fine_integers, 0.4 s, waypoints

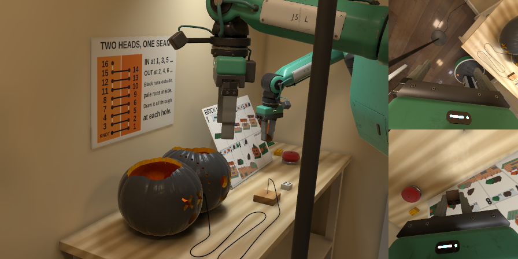R 316 -525 908, 1 -2 -100, 77 64 -1, 30. L 566 418 1163, 0 0 -100, 0 -100 0, 110. Base. Camera 636 1219 1345, -2 -97 -24, -100 1 5
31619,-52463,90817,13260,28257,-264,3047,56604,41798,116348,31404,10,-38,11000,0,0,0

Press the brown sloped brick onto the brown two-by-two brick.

28480,-62420,91161,18970,24791,-404,35,56607,41811,116376,31395,8,-32,11000,1,4,-2
